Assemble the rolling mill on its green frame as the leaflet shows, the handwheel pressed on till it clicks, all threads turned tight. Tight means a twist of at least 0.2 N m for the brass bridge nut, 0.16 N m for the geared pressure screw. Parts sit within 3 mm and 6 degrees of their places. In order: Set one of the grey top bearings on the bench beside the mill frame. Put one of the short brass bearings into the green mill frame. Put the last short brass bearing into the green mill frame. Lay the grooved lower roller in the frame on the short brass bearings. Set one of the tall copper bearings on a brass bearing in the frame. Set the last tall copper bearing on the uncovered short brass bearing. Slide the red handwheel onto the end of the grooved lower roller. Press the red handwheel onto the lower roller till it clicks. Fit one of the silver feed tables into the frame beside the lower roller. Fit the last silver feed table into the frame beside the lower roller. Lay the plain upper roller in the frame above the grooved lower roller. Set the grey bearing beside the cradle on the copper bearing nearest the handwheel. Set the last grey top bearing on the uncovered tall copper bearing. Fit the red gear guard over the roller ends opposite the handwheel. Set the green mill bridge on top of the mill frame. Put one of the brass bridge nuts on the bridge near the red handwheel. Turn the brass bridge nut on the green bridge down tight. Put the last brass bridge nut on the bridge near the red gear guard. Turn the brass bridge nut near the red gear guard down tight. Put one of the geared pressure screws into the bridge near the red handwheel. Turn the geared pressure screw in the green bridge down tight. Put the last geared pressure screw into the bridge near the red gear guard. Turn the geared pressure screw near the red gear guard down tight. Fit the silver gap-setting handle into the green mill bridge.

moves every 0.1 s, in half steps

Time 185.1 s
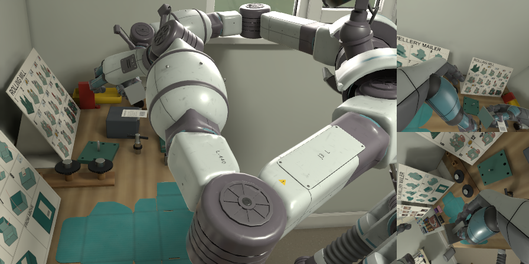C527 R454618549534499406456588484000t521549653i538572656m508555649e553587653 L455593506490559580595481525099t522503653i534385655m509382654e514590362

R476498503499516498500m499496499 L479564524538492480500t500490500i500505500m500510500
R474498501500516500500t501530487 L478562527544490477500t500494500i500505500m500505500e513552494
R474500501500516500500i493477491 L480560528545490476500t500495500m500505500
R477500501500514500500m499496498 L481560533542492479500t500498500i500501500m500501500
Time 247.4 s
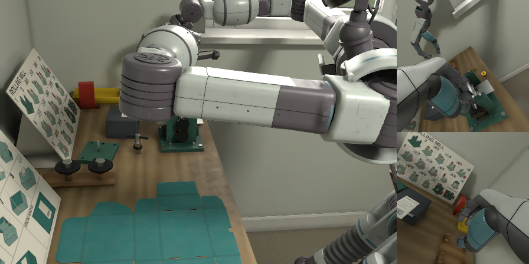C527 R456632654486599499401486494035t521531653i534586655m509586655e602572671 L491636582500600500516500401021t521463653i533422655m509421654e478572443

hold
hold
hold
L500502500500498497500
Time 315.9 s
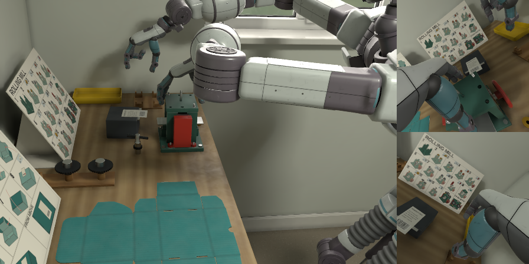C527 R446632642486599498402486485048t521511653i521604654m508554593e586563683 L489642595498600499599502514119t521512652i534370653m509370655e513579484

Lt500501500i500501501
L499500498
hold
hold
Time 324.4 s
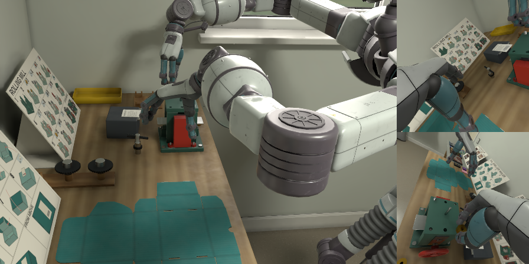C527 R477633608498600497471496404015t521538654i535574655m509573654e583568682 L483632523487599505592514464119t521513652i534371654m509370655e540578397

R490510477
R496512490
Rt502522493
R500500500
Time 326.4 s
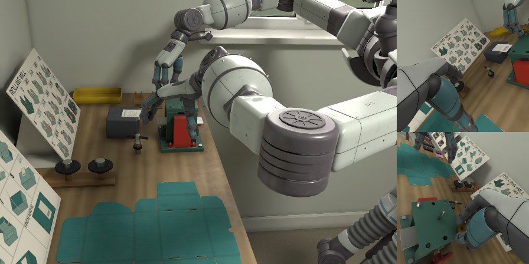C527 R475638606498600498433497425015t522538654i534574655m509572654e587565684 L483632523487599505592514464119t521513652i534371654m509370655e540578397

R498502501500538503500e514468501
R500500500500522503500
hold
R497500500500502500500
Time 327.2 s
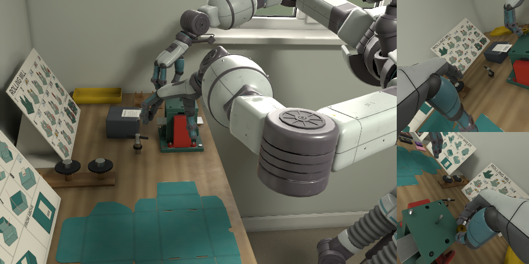C527 R475639606496600498421496439015t522538654i534574655m509572654e590560684 L483632523487599505592514464119t521513652i534371654m509370655e540578397

R498506501500524500500e504498502
R498506501500526500500e504512505
R498508501502536499500e505526509
R498508501502548499500e499538508
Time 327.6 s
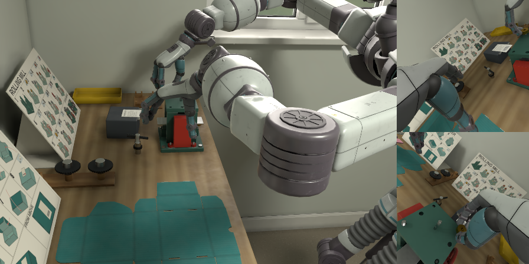C527 R475639606497600499408496460015t522537653i534574655m508572654e591562685 L483632523487599505592514464119t521513652i534371654m509370655e540578397

R498508501501558502500e495548507 Le500504500
R500508503501566502500e485536498 Le500506500
R500508503502572499500e467512487 Le502494499
R497508503502576499500e453500474
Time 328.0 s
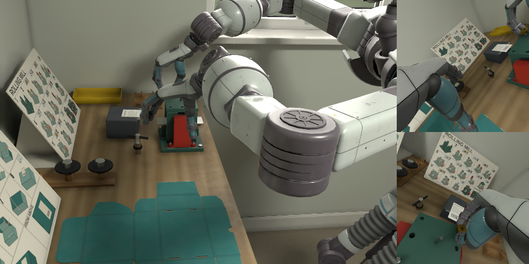C527 R476639606496600500401496510015t522538653i534574655m508572654e588568684 L483632523487599505592514464119t521513652i534371654m509370655e540578397

R498508501503576500500t502532489i497481493e444494467
R500508503503574500500e440492462
R498508504503574500500e431490452
R498508504503576497500e428492449
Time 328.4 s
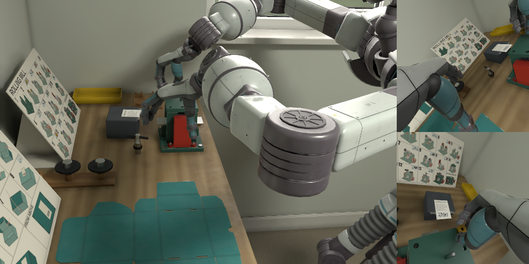C527 R476639606495600501421496561015t521537654i535573655m509571654e576566677 L484632523487599505592514464119t521513652i534371654m509370655e540578397

R500506503503564497500e438492451
R498506504503536497500
hold
hold
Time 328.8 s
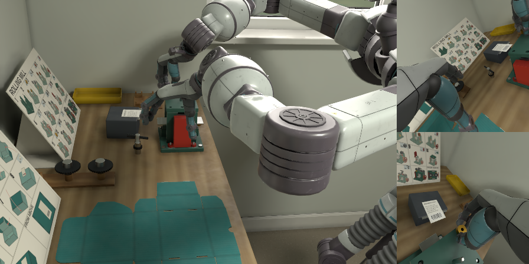C527 R476639606496600502437496578015t520536654i535572655m509571654e568565671 L483632523487599505592514464119t521513652i534371654m509370655e540577397

hold
R501502504
R501498504
R501496504
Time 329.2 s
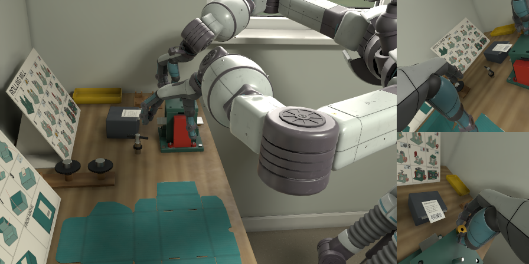C527 R476639606497600502437496578015t520536654i535572655m509571654e568565671 L483632523487599505592514464119t521513652i534371654m509370655e540577397

R501492504
Rt505534488i496484494m499489495
hold
hold
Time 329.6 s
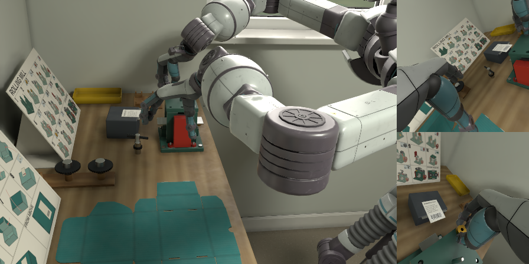C527 R476639606497600502437496578015t520537654i535573655m508572654e568565671 L483632523487599505592514464119t521513652i534371654m509370655e540577397

Rt502517495i498491497m500494497
R500494506502500499500t499500500i500499500m501500500
Rt499499500i500500499m500501500
Ri500501500m500501500
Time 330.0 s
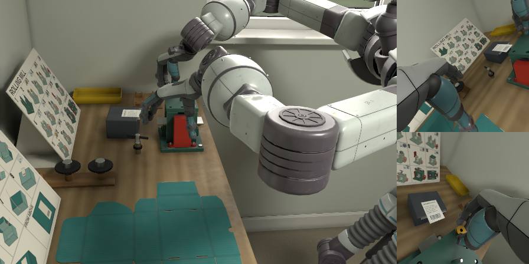C527 R475638606497600503437496578020t520533654i535574655m508572654e568565671 L483632523487599505592514464119t521513652i534371654m509370655e540577397

Rt500501500m500501500
Rt500501499i500501500m500502500
Rt500498499i500505499m500506500
Rt501497499i500510499m500508500
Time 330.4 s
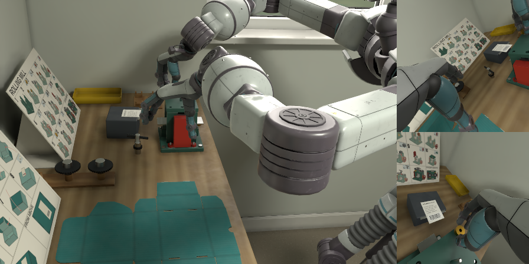C527 R476638607497600503437496578025t520532654i535577654m508577654e568564671 L483632523487599505592514464119t521513652i534371654m509370655e540577397

Rt501498499i499508500m501507500
Rt501500499i499503500
R502502496t501499500i499502500m500504500
R501506492t501496500i499505500m500506500
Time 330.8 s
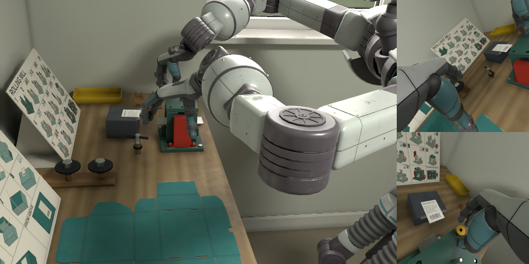C527 R476638606498600503437496578033t521530653i534584654m509583654e568565671 L483632523487599505592514464119t521513652i534371654m509370655e540577397

R501508492500482500500t500494500i500507500m500508500
R500504494500450500500t500496500
R503500500498426501500e563508548
R503498503498420501500
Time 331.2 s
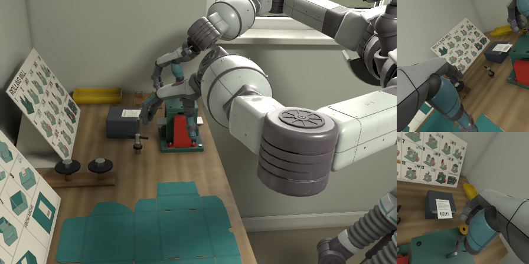C527 R476639605497600503412496547044t521525653i534590654m509590654e575566676 L483632523487599505592514464119t521513652i534371654m509370655e540577397

R503498503498418501500e572512549
R498496501496418501500
R498500501496422501500
R500502500496430501500e541498523
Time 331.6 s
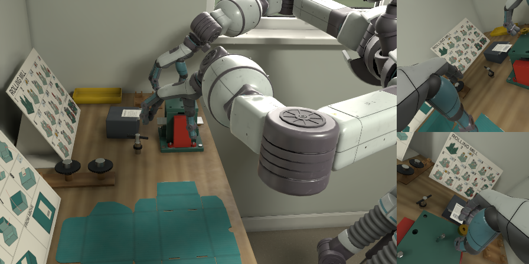C527 R476639605497600501401497490045t521525653i534590654m509590654e588569684 L483632523487599505592514464119t521513652i534371654m509370655e540577397

R497498500496438501500
R480496496496462501500e499492498
R467498489
R474498480
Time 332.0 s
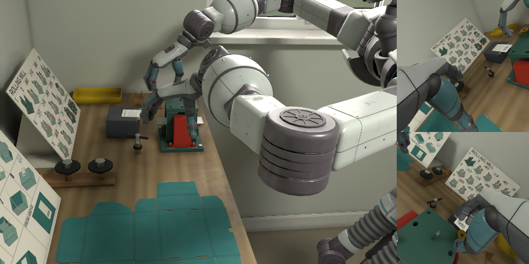C527 R472639603497600499406496467050t521519653i534590654m509590654e588566684 L483632523487599505592514464119t521513652i534371654m509370655e540578397

R490500474t500504500
R490500474t501509500
R483502480t501511499
R476502491t501511499
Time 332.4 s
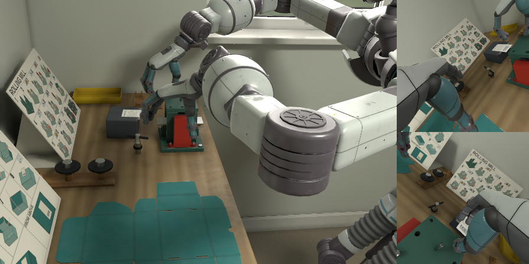C527 R470639598497600498405496468047t523523654i534590654m509590654e583566682 L483632523487599505592514464119t521513652i534371654m509370655e540578397

R474500501t499511499
R477500513
R480500523t495505499e499496498
R490502530
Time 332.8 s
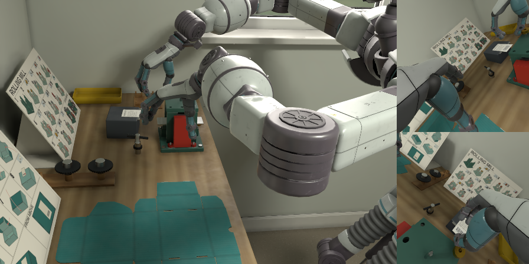C527 R465638601496600498405496468036t525534652i534590654m509590654e581566680 L483632523487599505592514464119t521513652i534371654m509370655e540578397

R498502531t493497500
R508506527t494493501
R515504524t494489501
R523504514t496486502
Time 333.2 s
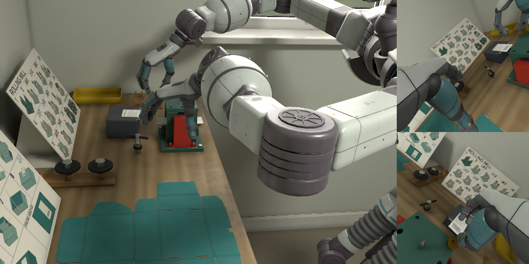C527 R466638606496600498405496468033t517537651i534590654m509590654e584567682 L483632523487599505592514464119t521513652i534371654m509370655e540577397

R528504502t499483502
R528504489t503483503
R523504477500500500500t508485502
R515502468t511491502
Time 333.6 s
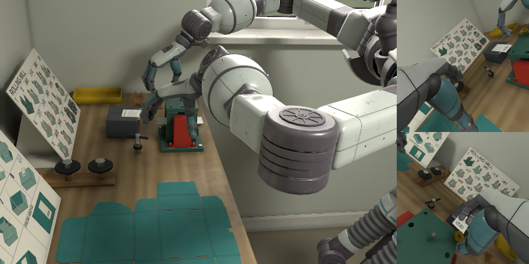C527 R471639604496600498406496467053t516517653i534590654m509590654e587567684 L483632523487599505592514464119t521513652i534371654m509370655e540577397

R504500468t510499501e488490492
R493500474t508504500
R486502481t504506500
R482502492t500508499
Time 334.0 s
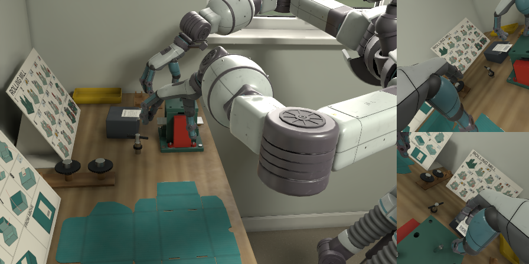C527 R469639598496600498406496467050t525520654i534590654m509590654e583566682 L483632523487599505592514464119t521513652i534371654m509370655e540577397

R479500503t497507499
R479500513
R482500521t494505499
R487500530t491504500
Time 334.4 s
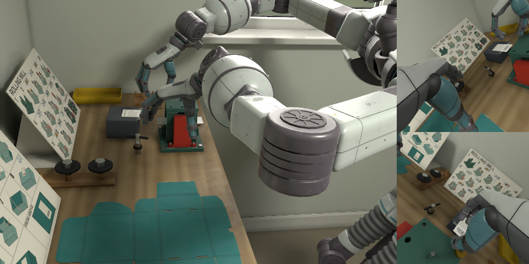C527 R465639600496600498405496468042t531528653i534590654m509590654e581566680 L483632522487599505592514465119t521513652i534371654m509370655e540577397

R495502537t488502500
R506502534t486497500
R517506528t487491501
R524506516t490487501e522500513
